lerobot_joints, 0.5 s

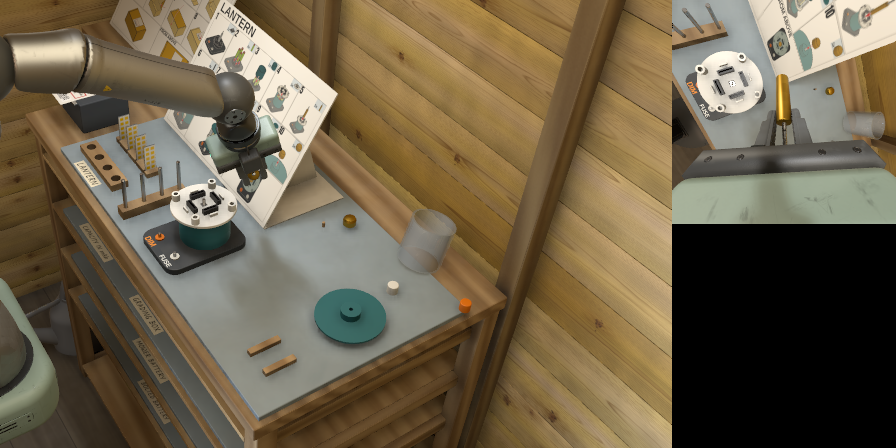R joints 21 8 14 109 17 46 -94, 540 -12 201, 34 20 -92, 92 -26 28, 21. Torso joints 516. Camera -62 -975 1100, 48 58 -66, 81 -58 8
{"j1.pos": 20.5, "j2.pos": 8.4, "j3.pos": 14.1, "j4.pos": 108.8, "j5.pos": 16.9, "j6.pos": 45.8, "j7.pos": -93.5, "grip.pos": 19, "t1.pos": 515.6}

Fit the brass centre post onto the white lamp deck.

{"j1.pos": 20.3, "j2.pos": 2.4, "j3.pos": 17.7, "j4.pos": 116.3, "j5.pos": 13.0, "j6.pos": 38.1, "j7.pos": -123.1, "grip.pos": 10, "t1.pos": 515.7}
